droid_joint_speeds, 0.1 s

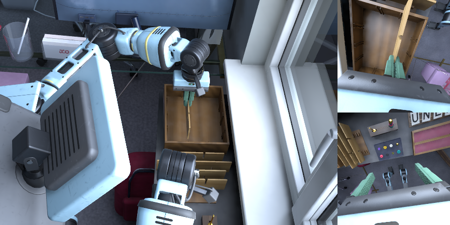R joints 149 17 -70 88 109 -115 78, 495 -63 259, 0 0 -100, 0 -100 0, 110. L joints 142 59 -87 87 99 -103 -60, 569 392 128, 0 -6 -100, -100 0 0, 3. Torso joints 196. Base. Camera 422 -515 1228, 6 61 -79, 100 -1 7

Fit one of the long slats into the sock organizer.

[0.00, 0.00, 0.00, -0.01, 0.00, 0.00, -0.01, 0.00, 0.03, -0.04, -0.03, 0.02, -0.11, -0.08, 0.03, 1.00, 0.000, 0.000, 0.000, 0.00]
